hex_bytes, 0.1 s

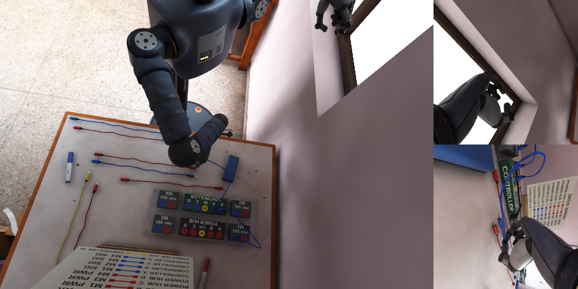R 38 998 310, -64 77 -4, 7 0 -100, 3, tips 18 33 107, 20 57 109, 7 45 63, -10 41 56, -21 41 51. L 412 457 545, 31 87 -39, -54 50 67, 12, tips 17 -28 106, 17 -66 108, 6 -43 74, -10 -40 66, -21 -39 60. Base. Camera 1044, 15 92 36, 99 -16 0

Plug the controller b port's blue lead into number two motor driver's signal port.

8358976EA7F39137F0FFF8008077F28037F97F4800800800800800800800800800800800800800800800DF7800800800800800800800800800800800800800800800800800800
